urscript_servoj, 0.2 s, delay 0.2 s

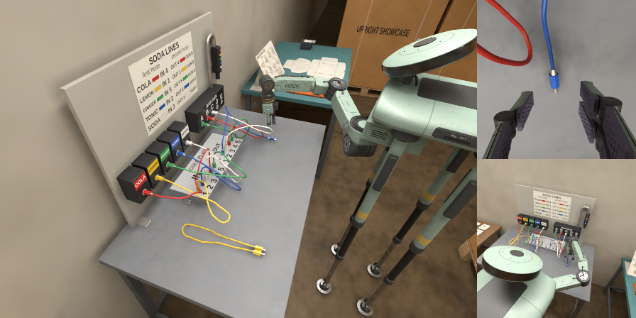R joints 58 102 -82 98 107 -104 -156, 694 -79 103, -15 -5 -99, 31 -95 0, 56. Torso joints 617. Base. Camera 181 1022 915, 41 -62 -66, -84 -55 -1
servoj([1.0170, 1.7868, -1.4231, 1.7159, 1.8718, -1.8223, -2.7154])
rq_move(136)
set_torso([0.617])
set_base([0.000, 0.000, 0.0000])

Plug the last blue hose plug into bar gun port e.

servoj([1.0161, 1.7672, -1.4390, 1.7273, 1.8483, -1.8103, -2.7103])
set_base([0.000, 0.000, -0.0002])
